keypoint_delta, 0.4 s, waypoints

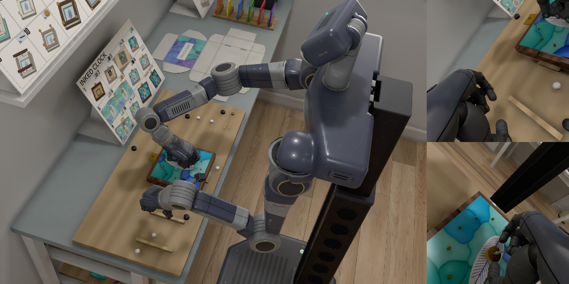R -30 1266 1044, -1 100 0, 99 1 -14, 19, tips 17 23 106, 17 71 108, 6 44 74, -10 40 66, -21 39 60. L -94 1237 826, 0 100 0, 73 0 -68, 19, tips 17 -23 106, 17 -71 107, 6 -43 74, -10 -40 66, -22 -39 60. Base. Camera 1330, 5 74 67, 100 -6 0

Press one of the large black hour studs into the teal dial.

R500511500496499501505499500t500500500i500501499m500500500r500500500l500500500 L500500500503500497497500503t500500500i500500500m500500500r500500500l500500500 B500500500
